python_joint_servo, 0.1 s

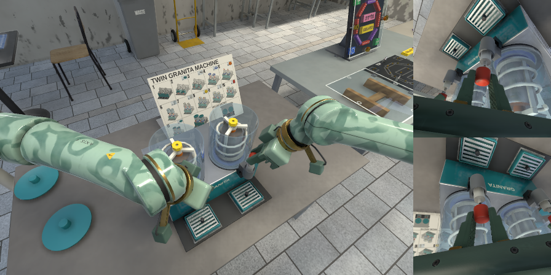R joints 72 51 -77 119 90 -73 27, 461 -128 227, 24 42 -88, -87 50 0, 23. L joints 86 26 -100 134 73 -98 112, 373 24 227, 41 -24 -88, 50 87 0, 23. Torso joints 316. Base. Head 0 49. Camera 153 0 656, 66 0 -75, 0 -100 0
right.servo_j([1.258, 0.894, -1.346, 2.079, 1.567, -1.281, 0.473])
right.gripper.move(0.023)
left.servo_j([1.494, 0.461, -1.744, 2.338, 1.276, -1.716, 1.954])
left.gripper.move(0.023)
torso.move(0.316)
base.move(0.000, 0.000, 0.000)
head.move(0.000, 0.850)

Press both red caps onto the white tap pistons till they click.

right.servo_j([1.259, 0.893, -1.378, 2.067, 1.541, -1.245, 0.460])
right.gripper.move(0.000)
left.servo_j([1.476, 0.466, -1.753, 2.330, 1.249, -1.708, 1.945])
left.gripper.move(0.014)
head.move(-0.001, 0.850)
